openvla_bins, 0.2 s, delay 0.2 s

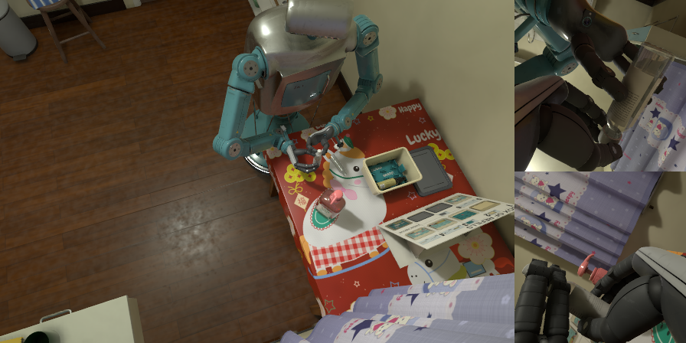R 242 -44 1340, 92 9 -37, -23 91 -34, 25, tips 16 25 124, 21 65 126, 4 66 125. L 240 -75 1280, -10 66 -75, 99 2 -11, 16, tips 17 -29 124, 22 -62 126, 4 -57 124. Base. Camera 2061, 3 -38 -93

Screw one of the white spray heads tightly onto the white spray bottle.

128 128 128 128 128 128 27 128 128 128 128 128 128 128 128 128 128 128 128 128 128 128 3 128 128 128 128 128 128 128 128 128 128 128 128
